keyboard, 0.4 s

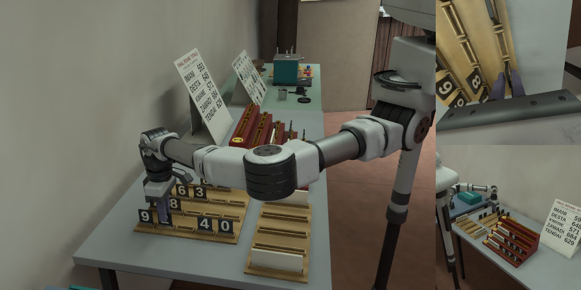R -173 608 849, 0 100 0, -24 0 -97, 15. Base. Camera 664, -2 43 90, 100 4 0

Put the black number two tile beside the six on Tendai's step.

> r12 x15
